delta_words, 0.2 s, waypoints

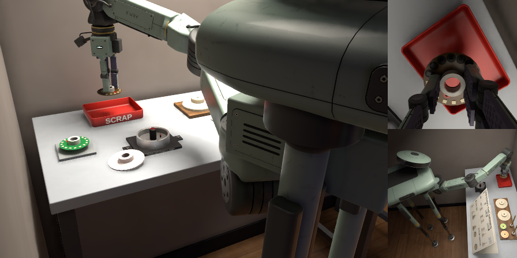R -255 339 1019, -1 100 0, 10 0 99, 28. Base. Camera 446, 0 43 90, 100 -1 0

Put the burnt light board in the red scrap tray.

R left 3 down 18 away 6 cw 2 close 28 B499500500
